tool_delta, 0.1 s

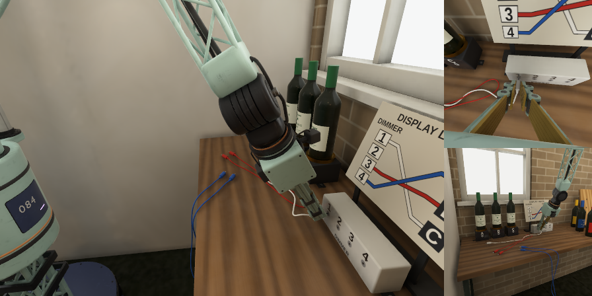R 211 403 446, 50 86 14, 6 13 -99, 12. Camera 466, -3 44 90, 100 6 0

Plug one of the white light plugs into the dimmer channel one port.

R508500504500501500488
